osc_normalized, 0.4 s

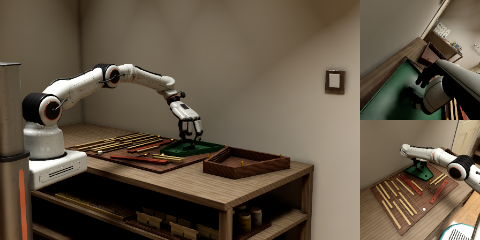R 791 -241 878, -1 0 -100, -22 -98 1, 42, tips 22 35 177, 34 98 178, 9 98 178, -14 57 94, -30 56 84. Base. Camera -1358 -1353 1414, 87 47 -18, 48 -88 0

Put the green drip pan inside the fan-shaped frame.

[-0.001, 0.002, -0.105, 0.000, 0.000, 0.000, 0.51, 0.001, 0.013, -0.003, 0.000, -0.022, -0.002, 0.000, -0.023, -0.001, 0.003, 0.001, 0.006, 0.001, 0.000, 0.008, 0.000, 0.000, 0.000]
